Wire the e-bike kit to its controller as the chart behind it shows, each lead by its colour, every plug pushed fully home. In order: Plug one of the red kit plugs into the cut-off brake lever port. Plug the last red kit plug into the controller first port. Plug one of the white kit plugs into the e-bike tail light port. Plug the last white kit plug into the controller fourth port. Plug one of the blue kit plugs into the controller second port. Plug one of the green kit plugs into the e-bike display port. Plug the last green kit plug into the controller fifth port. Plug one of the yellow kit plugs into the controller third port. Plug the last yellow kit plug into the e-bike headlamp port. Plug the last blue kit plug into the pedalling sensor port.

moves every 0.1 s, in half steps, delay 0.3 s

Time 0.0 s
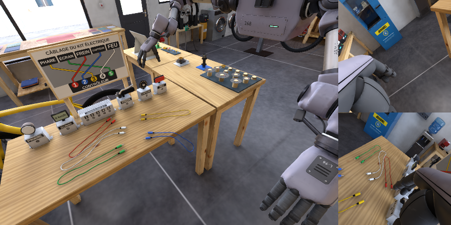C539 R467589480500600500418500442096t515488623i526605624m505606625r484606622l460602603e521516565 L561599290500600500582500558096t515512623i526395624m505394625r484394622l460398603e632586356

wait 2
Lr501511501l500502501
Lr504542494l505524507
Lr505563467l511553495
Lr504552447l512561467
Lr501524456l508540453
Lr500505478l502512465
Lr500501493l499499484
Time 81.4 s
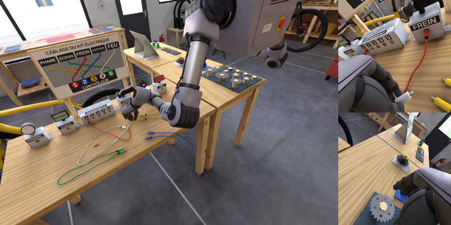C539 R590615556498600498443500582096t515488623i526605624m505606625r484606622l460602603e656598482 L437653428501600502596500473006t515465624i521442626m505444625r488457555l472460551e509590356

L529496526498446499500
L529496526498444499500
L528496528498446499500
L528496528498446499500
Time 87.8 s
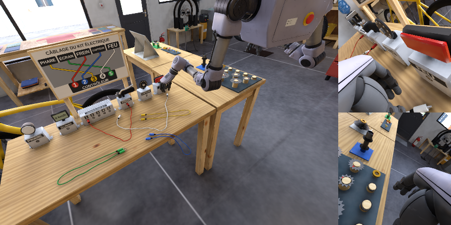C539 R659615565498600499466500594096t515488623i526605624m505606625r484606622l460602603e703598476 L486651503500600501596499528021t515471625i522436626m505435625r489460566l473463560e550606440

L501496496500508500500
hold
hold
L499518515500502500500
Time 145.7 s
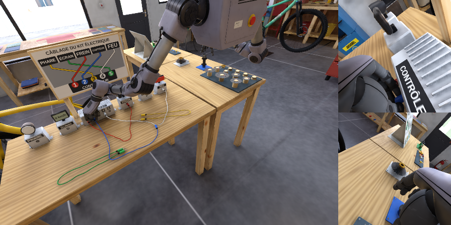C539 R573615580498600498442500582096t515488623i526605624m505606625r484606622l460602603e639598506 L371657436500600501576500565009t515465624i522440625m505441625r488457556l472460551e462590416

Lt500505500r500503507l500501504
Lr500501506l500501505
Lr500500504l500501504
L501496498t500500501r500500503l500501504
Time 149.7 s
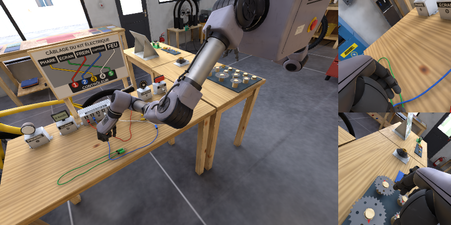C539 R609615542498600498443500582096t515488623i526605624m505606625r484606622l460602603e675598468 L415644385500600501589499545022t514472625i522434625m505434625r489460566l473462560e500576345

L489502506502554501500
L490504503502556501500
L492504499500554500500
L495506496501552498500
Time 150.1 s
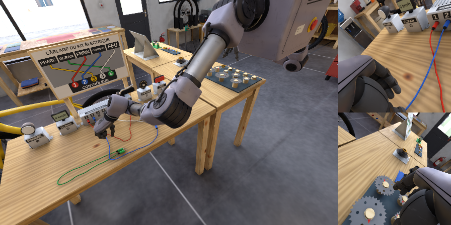C539 R609615542498600498443500582096t515488623i526605624m505606625r484606622l460602603e675598468 L412644388500600501600499506022t514472625i522434625m505434625r489460566l473462560e498570340

L498506493501554498500
L502506488502554501500
L505508482500554500500
L507510477500550500500
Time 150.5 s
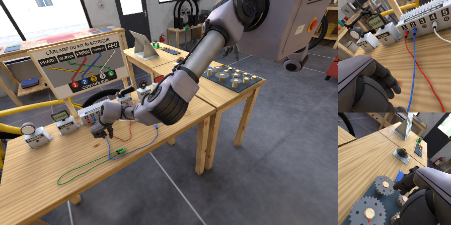C539 R609615542498600498443500582096t515488623i526605624m505606625r484606622l460602603e675598468 L411646387502600501594499465022t514472625i522434625m505434625r489460566l473462560e495564336

L509508478500544500500
L511508476500544500500
L513510477499544497500
L512508479499544497500
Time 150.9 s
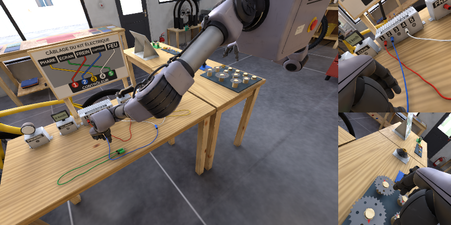C539 R609615542498600498443500582096t515488623i526605624m505606625r484606622l460602603e675598468 L412648383501600501574500432022t514472625i522434625m505434625r489460566l473462560e491556336

L514506482501540498500
L510506485503532499500
L505504491501516498500
hold
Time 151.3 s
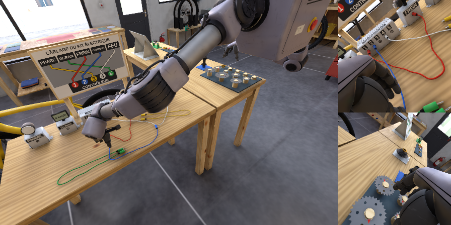C539 R609615542498600498443500582096t515488623i526605624m505606625r484606622l460602603e675598468 L414650378502600500548499412022t514472625i522434625m505434625r489460566l473462560e487554338

hold
L502502501
L508516507
L514532514500498500500
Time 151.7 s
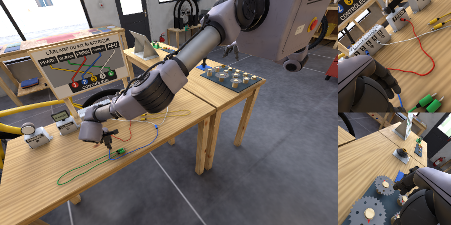C539 R609615542498600498443500582096t515488623i526605624m505606625r484606622l460602603e675598468 L415650377502600500539499408022t514472625i522434625m505434625r489460566l473462560e486556340

L514544514500496500500
L511548511
L506540507499498502500
L503530503
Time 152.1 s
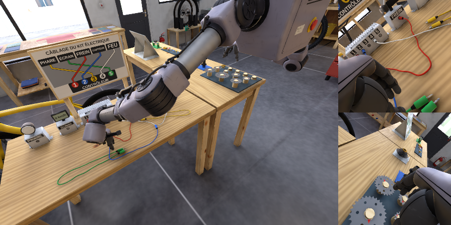C539 R609615542498600498443500582096t515488623i526605624m505606625r484606622l460602603e675598468 L417655378503600500540499408022t514472625i522434625m505434625r489460566l473462560e488559341

L500520500500500500500
L500514500
L504506500
L511502498
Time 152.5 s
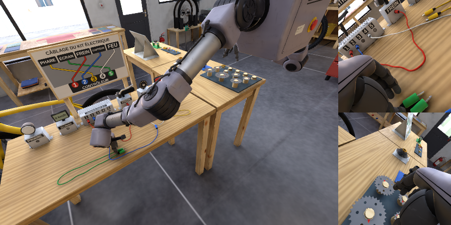C539 R609615542498600498443500582096t515488623i526605624m505606625r484606622l460602603e675598468 L419663380502600500541499409022t514472625i522434625m505434625r489460566l473462560e490568346

L515500495
L514500497
L509500499
hold
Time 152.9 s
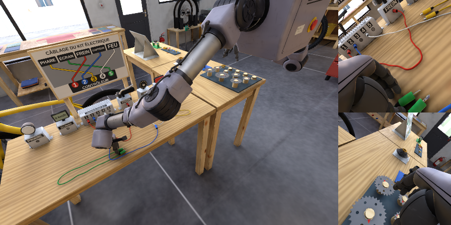C539 R609615542498600498443500582096t515488623i526605624m505606625r484606622l460602603e675598468 L420664379502600500541499409022t514472625i522434625m505434625r489460566l473462560e491569346

L500502500
L501504498
L501504498
hold
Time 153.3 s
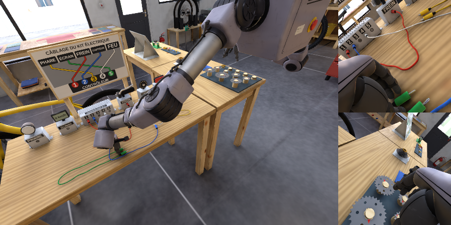C539 R609615542498600498443500582096t515488623i526605624m505606625r484606622l460602603e675598468 L422664379502600500541499409022t514472625i522434625m505434625r489460566l473462560e492568344

hold
Lt500496500i500504500m500503500
L501502498t500494500i499505500m500505500
Li499506500
Lt500493500i499506500m500505500
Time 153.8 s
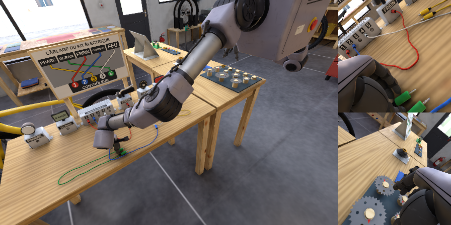C539 R609615542498600498443500582096t515488623i526605624m505606625r484606622l460602603e675598468 L421665379502600500541499409022t515471625i522434625m505435625r489460566l473462560e492568344

L501504503t500493499i499506500m500505500
L502506501t500493499i499506500m500505500
Lt500497499i500501499m500505500
Lm500505500
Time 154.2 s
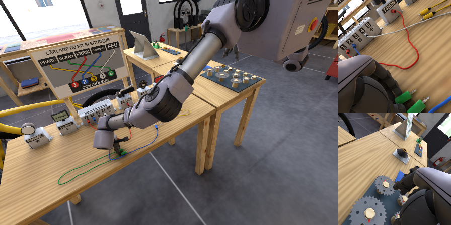C539 R609615542498600498443500582096t515488623i526605624m505606625r484606622l460602603e675598468 L421665379503600500541499409012t515467625i522440626m505440625r489460566l473462560e492568344

Lt500493498i500505498m500501499
Lt501489497i499508499m500502499r500499498l500500498
L503504499t501484495i499509498m500503497r500500497
L502502501m500505497l500500497
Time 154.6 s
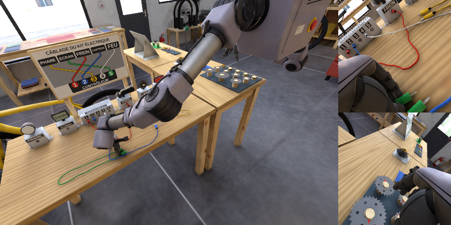C539 R609615542498600498443500582096t515488623i526605624m505606625r484606622l460602603e675598468 L421664379502600500541499409008t515467625i521442626m505445626r489460566l473462560e492568344

Lr500500497
Lr500500497l500500498
Ll500500498
Lr500500497l500500498
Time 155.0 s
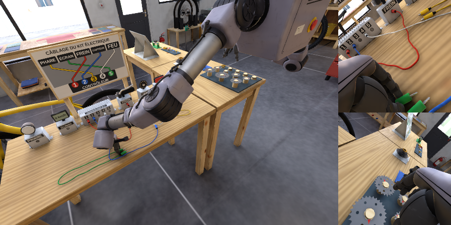C539 R609615542498600498443500582096t515488623i526605624m505606625r484606622l460602603e675598468 L421665379502600500541499409006t514465625i521444626m505445625r489460563l473462558e492568344

hold
Lr500499497l500499498
L502498501
L505478508500498500500
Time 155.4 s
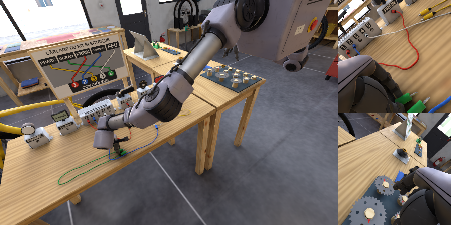C539 R609615542498600498443500582096t515488623i526605624m505606625r484606622l460602603e675598468 L421665379502600500541499409006t514465625i521444626m505445625r489460560l473462555e492568344

L510456523500494500500r500499499l500499498
L521458545498486499500
L535472565498480499500
L543480579502478501500r500499499l500499499
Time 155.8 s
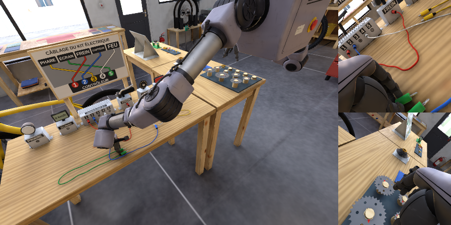C539 R610615543498600498443500582096t515488623i526605624m505606625r484606622l460602603e675598468 L422663380502600500542499409006t514465625i521444626m505445625r488459557l473461553e492566342

L542482580502478501500
L540484580502478501500
L542486585502476501500
L547484595502472501500
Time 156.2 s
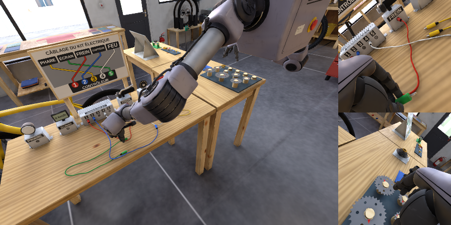C539 R609615542498600498443500582096t515488623i526605624m505606625r484606622l460602603e675598468 L429655392503600499553498415005t514465625i521444626m505445624r488458557l472460551e494560334

L546482593500466500500
L538482579499462502500
L506488517499460502500
L474494451500460500500
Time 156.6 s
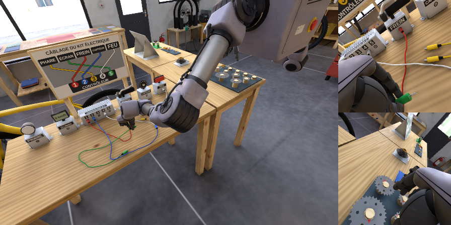C539 R609615542498600498443500582096t515488623i526605624m505606625r484606622l460602603e675598468 L439652411503600501567499426005t514465625i521444626m505445624r488457556l472460551e505573336

L452496408500462500500
L448498401500466500500
L449500403500466500500
L449500403499468502500
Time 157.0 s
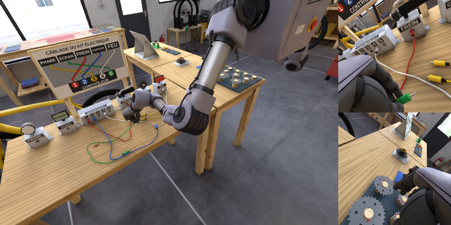C539 R610615543498600498443500582096t515488623i526605624m505606625r484606622l460602603e675598468 L441649416502600501586499450005t514465625i521444626m505445624r488457556l472460551e511581341

L457500417499472502500
L469500441500480500500
L484500470500488500500
L494500489
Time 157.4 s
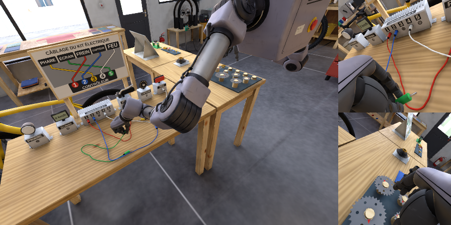C539 R609615542498600498442500582096t515488623i526605624m505606625r484606622l460602603e675598468 L429649394502600501596499473005t514465625i521444626m505445624r488457556l472460551e503566331

hold
hold
hold
hold
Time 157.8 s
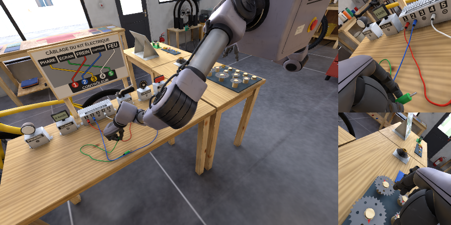C539 R609615542498600498443500582096t515488623i526605624m505606625r484606622l460602603e675598468 L425649386501600502599499483005t514465625i521444626m505445624r488457556l472460551e500561330

hold
hold
L499500502
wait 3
B502502500
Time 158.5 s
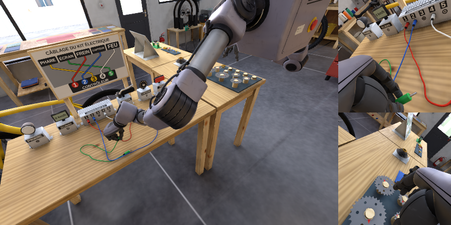C539 R609615542498600498443500582096t515488623i526605624m505606625r484606622l460602603e675598468 L425649386501600502599499483005t514465625i521444626m505445624r488457556l472460551e500561330

B507508500
B515517500
L496498500 B523526500
B529534500
B534540500
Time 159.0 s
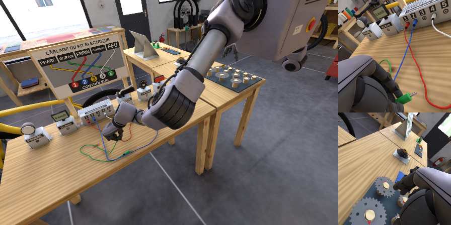C539 R607615543498600498443500582096t515488623i526605624m505606625r484606622l460602603e673598468 L422649386501600502599499483005t514465625i521444626m505445624r488457556l472460551e499562330

B538544500
B540547500
B540548500
B540547500
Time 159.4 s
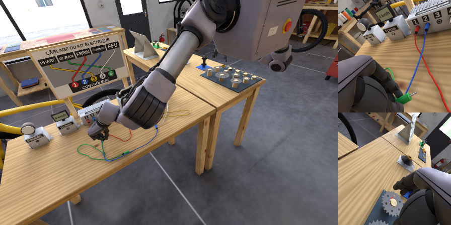C539 R586615545498600498443500582096t515488623i526605624m505606625r484606622l460602603e655598470 L401649388501600502599499483005t514465624i521443626m505445624r488457556l472460551e480562332

Lm500501500 B537543500
Lt500503502i500501500m500499502r500503510l501503509 B500500500
Lt500501502i500502500m500501502
Lm500502502
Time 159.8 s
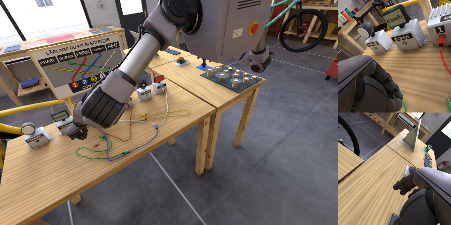C539 R558615547498600498443500582096t515488623i526605624m505606625r484606622l460602603e627598472 L373649391501600502599499483000t515457622i521448625m505448623r488457556l472460551e453562335

Lt501500500i500501500m500500501l500500502
Lt501493498i500504499m500503499r500499499l500499499
Lt502489496i499507498m500505497r500500497l500500497
Lt502488496r500500497
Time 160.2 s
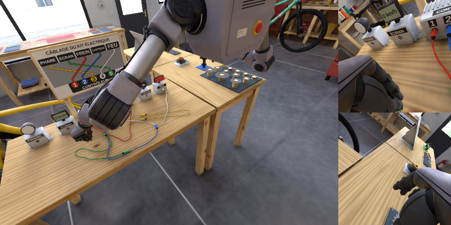C539 R564615547499600498443501582096t515488623i526606624m505606625r484606622l460602603e628598472 L380650390502600502599499483000t514459625i521448625m505449626r489460566l473463560e454562334

Lr500500497l500500497
Lm500504498r500500497
Li499507497r500500497l500500498
Lt501490496r500500497l500500498
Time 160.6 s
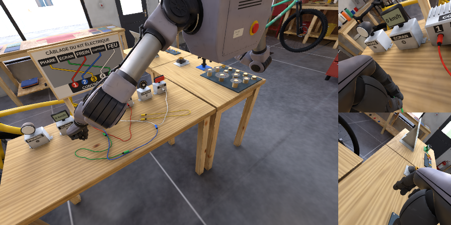C539 R562615547498600498443500582096t515488623i526606624m505606625r484606622l460602603e627598472 L377649391501600502599499483000t515457624i521448626m505450625r489460563l473463557e453562335

Lt501491496i499506497r500499497l500500498
Lr500499497l500499498
Ll500499498
Li500505498r500499498l500499498
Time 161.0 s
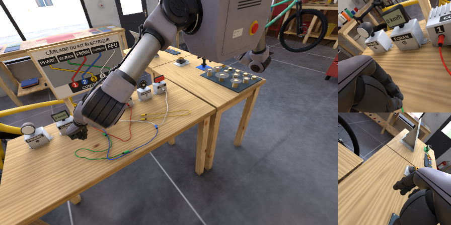C539 R562615547498600498443500582096t515488623i526606624m505606625r484606622l460602603e627598472 L377649391501600502599499483000t514457624i521448625m505450625r489460559l473462554e453562335

Lr500499499
L505500504500492500500t501495497i500503499m500501499r500499500
L515498510500480500500t500504499i500495500m500494500r500501505l500501503
L526498516500466500500t500514501i501485502m500486501r500502508l501502505
L535498520500454500500t500516501i502484501m500485501r500502508l501502506
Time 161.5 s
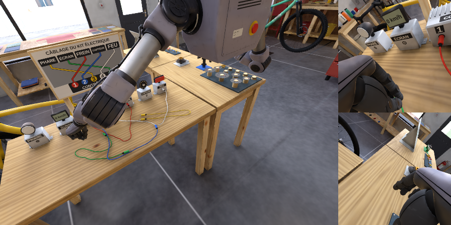C539 R562615547498600498443500582096t515488623i526606624m505606625r484606622l460602603e627598472 L377649391501600502599499484000t514457623i521448625m505450625r488458556l473461552e453562335

L540500524500448500500i501489500r500500506l500500505
L539500526500448500500t500505500i500497499r500500503
L539498526500448500500m500499500l500499502
L539498526498448499500
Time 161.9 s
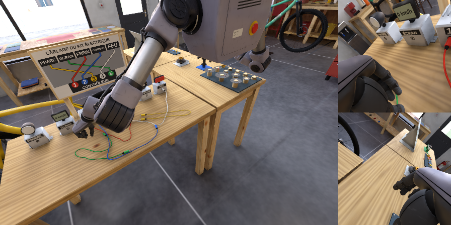C539 R562615547498600498443500582096t515488623i526606624m505606625r484606622l460602603e627598472 L383648394501600502599499513020t514470624i522434626m505437625r489460564l473463557e457569337

L539498526498446499500t500500501i500501500
L541498527500446500500
L536500524500454500500t501499501i500501500
L527500519498464499500
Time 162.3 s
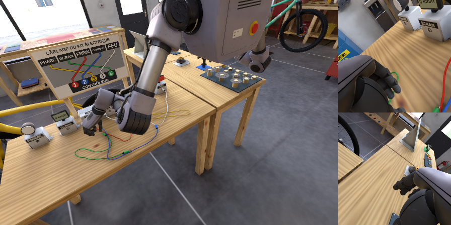C539 R562615547498600498443500582096t515488623i526606624m505606625r484606622l460602603e627598472 L392648400500600502586499550024t514473624i522433626m505434625r489460566l473462560e466585347

L517500511498478499500
L507500503498490499500
hold
hold
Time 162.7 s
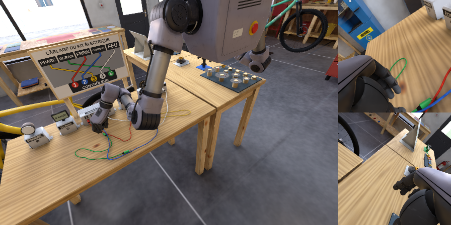C539 R562615547498600498443500582096t515488623i526606624m505606625r484606622l460602603e627598472 L399647404498600502566499575023t515472625i522434626m505434625r489460566l473462560e472595361

hold
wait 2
L499500497
hold
hold
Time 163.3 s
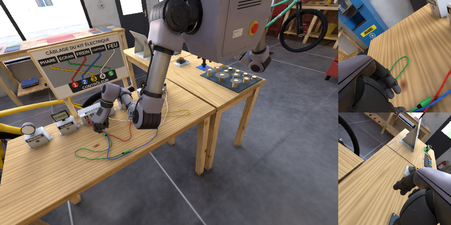C539 R562615547498600498443500582096t515488623i526606624m505606625r484606622l460602603e627598472 L399648404499600501565500576023t515472625i522434626m505434625r489460566l473462560e473597363

hold
L460516508500502500500
L423532517
L405534523502502501500
L413536520502504501500
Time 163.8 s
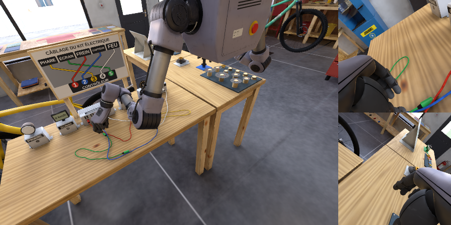C539 R562615547498600498443500582096t515488623i526606624m505606625r484606622l460602603e627598472 L399648404499600501565500576023t515472625i522434626m505434625r489460566l473462560e473596363

L448546512
L484552509
L512538518
L525516529
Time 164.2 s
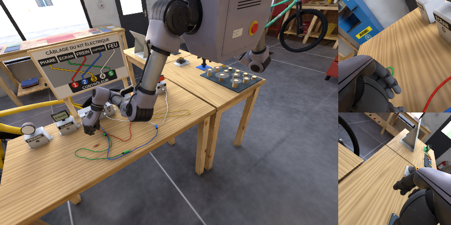C539 R562615547498600498443500582096t515488623i526606624m505606625r484606622l460602603e627598472 L381655408499600502566499575023t515472625i522434626m505434625r489460566l473462560e463597376

L532504534
L534504528
L536506505
L536508484
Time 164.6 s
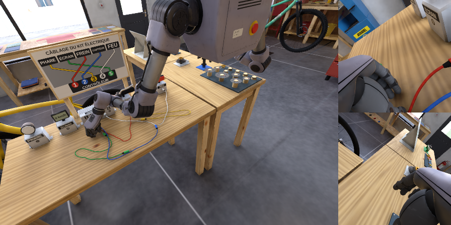C539 R562615547498600498443500582096t515488623i526606624m505606625r484606622l460602603e627598472 L382663412499600502567499575023t515472625i522434626m505434625r489460566l473462560e465599383

L535508471
L533504470
L522502476
L512502485t499500499
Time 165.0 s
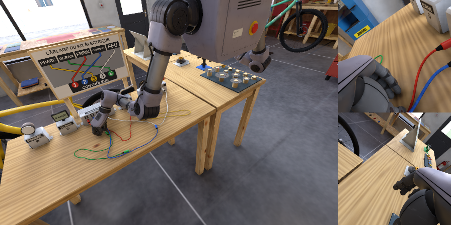C539 R562615547498600498443500582096t515488623i526606624m505606625r484606622l460602603e627598473 L389664414499600502567499575022t515472625i522434626m505434625r489460566l473462560e471601382

L504502495501500498500
L503506499
Lt499501500
hold
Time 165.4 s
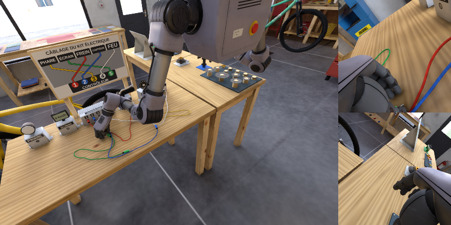C539 R562615547498600498443500582096t515488623i526606624m505606625r484606622l460602603e627598472 L394664409499600502567499575022t516472625i522434626m505434625r489460566l473462560e474601375

hold
hold
hold
L505500508500492500500
